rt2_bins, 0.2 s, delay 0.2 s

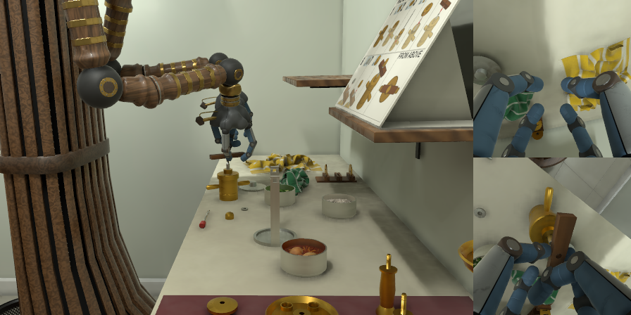R 379 188 934, -6 26 -96, 13 96 25, 12, tips 0 -15 176, -25 0 126, 19 17 184, -45 0 179. L 379 486 967, 24 20 -95, -72 70 -4, 44, tips 0 32 179, 32 0 179, 0 -31 179, -32 0 179. Camera 588 -1237 1209, -13 97 -19, 99 13 -2

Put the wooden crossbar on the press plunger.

0 128 127 123 128 128 128 255 128 128 128 128 128 128 128 128 128 128 128 128 128 128 128 128 128 128 198 128 128 128 128 128 128 128 128 128 128 128 128
